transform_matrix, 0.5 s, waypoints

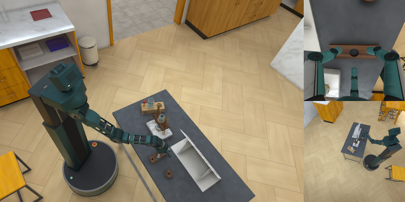R 615 173 63, 0 0 -100, -85 -53 0, 73, tips 0 -45 153, 38 22 152, -38 22 152. Base. Camera 716 -541 1640, -19 58 -79, 91 41 9
matrix: 0.534 -0.846 0.001 0.615 -0.846 -0.534 0.004 0.173 -0.002 -0.003 -1.000 0.063; gripper: 0.073; thumb: 0.000 -0.045 0.153; index: 0.038 0.022 0.152; middle: -0.038 0.022 0.152
base: 0.000 0.000 0.000

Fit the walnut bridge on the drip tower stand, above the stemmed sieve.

matrix: 0.522 -0.853 -0.001 0.617 -0.853 -0.522 -0.003 0.171 0.002 0.003 -1.000 0.061; gripper: 0.105; thumb: 0.000 -0.061 0.153; index: 0.052 0.030 0.152; middle: -0.052 0.030 0.152
